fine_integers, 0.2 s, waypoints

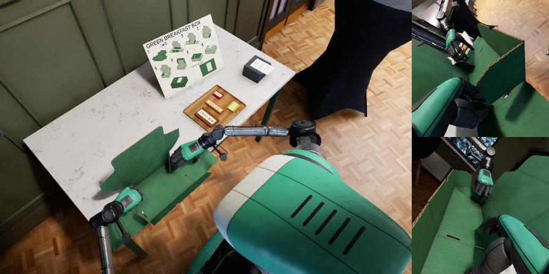R 464 -153 819, 19 25 -95, 39 87 31, 86, tips 15 -4 124, 21 98 125, 4 98 125, -13 97 122, -28 98 106. L 517 102 808, 32 -14 -94, 14 99 -10, 0, tips 18 -40 124, 25 -52 123, 9 -52 122, -13 -70 122, -27 -71 109. Base. Camera 97 207 1864, 31 -43 -85, -78 -62 3
46381,-15311,81911,6325,29046,4334,8616,1505,-363,12418,2110,9754,12518,439,9753,12534,-1253,9746,12205,-2793,9753,10584,51712,10225,80795,1724,28008,-1739,0,1808,-3959,12395,2460,-5169,12293,851,-5199,12179,-1268,-6965,12188,-2700,-7066,10906,0,0,0

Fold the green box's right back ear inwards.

47623,-14279,81666,5813,28767,4070,8634,1497,-388,12412,2097,9783,12530,364,9716,12520,-1252,9803,12197,-2798,9734,10646,51685,10268,79737,1744,28086,-1738,0,2634,-6887,10912,1922,-3614,11455,583,-4313,11693,-1270,-6946,12183,-2707,-7051,10906,10,9,-1
